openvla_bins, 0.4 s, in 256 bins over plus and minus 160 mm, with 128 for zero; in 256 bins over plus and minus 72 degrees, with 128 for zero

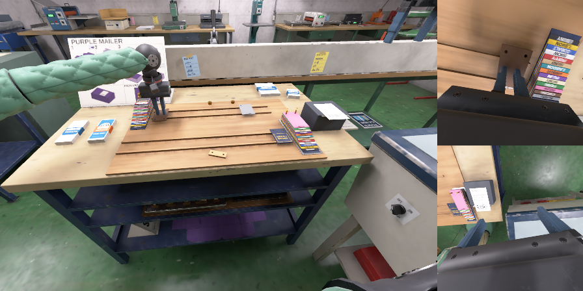R 566 -328 520, 0 76 65, 97 -15 18, 110. L -246 -145 732, 0 76 65, -100 6 -8, 16. Camera 399, 0 -76 -65

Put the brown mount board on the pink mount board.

128 128 128 128 128 128 255 128 128 111 128 128 128 154
